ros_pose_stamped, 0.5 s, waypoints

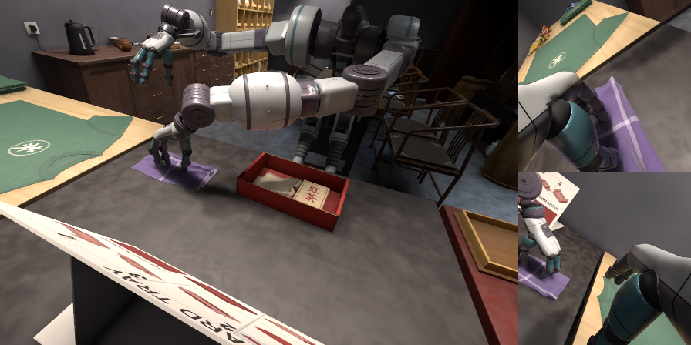R 593 -573 1033, 25 0 -97, 97 2 25, 119, tips 22 -14 152, 30 129 154, 6 130 155. L 767 -377 841, 0 0 -100, -1 100 0, 49, tips 21 -23 153, 29 -93 155, 6 -93 154. Base. Camera 1273 85 1271, -78 -27 -56, -38 92 10
right_pose: {position: {x: 0.5934, y: -0.5730, z: 1.0331}, orientation: {x: 0.693, y: 0.709, z: 0.089, w: 0.091}}
right_gripper: {position: 0.1190}
right_thumb: {thumb_x: 0.0220, thumb_y: -0.0140, thumb_z: 0.1518}
right_index: {index_x: 0.0298, index_y: 0.1289, index_z: 0.1538}
right_middle: {middle_x: 0.0055, middle_y: 0.1297, middle_z: 0.1549}
left_pose: {position: {x: 0.7668, y: -0.3766, z: 0.8410}, orientation: {x: -0.005, y: 1.000, z: -0.001, w: 0.002}}
left_gripper: {position: 0.0490}
left_thumb: {thumb_x: 0.0214, thumb_y: -0.0233, thumb_z: 0.1535}
left_index: {index_x: 0.0294, index_y: -0.0927, index_z: 0.1546}
left_middle: {middle_x: 0.0060, middle_y: -0.0928, middle_z: 0.1544}
base: {forward: 0.0000, left: 0.0000, turn_left: 0.000}

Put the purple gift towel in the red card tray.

right_pose: {position: {x: 0.5939, y: -0.5732, z: 1.0327}, orientation: {x: 0.692, y: 0.710, z: 0.090, w: 0.092}}
right_thumb: {thumb_x: 0.0219, thumb_y: -0.0142, thumb_z: 0.1524}
right_index: {index_x: 0.0297, index_y: 0.1299, index_z: 0.1537}
right_middle: {middle_x: 0.0056, middle_y: 0.1299, middle_z: 0.1549}
left_pose: {position: {x: 0.7668, y: -0.3766, z: 0.8373}, orientation: {x: -0.005, y: 1.000, z: -0.002, w: 0.001}}
left_gripper: {position: 0.0421}
left_thumb: {thumb_x: 0.0213, thumb_y: -0.0266, thumb_z: 0.1536}
left_index: {index_x: 0.0300, index_y: -0.0875, index_z: 0.1546}
left_middle: {middle_x: 0.0060, middle_y: -0.0876, middle_z: 0.1542}
base: {forward: 0.0000, left: -0.0001, turn_left: 0.000}
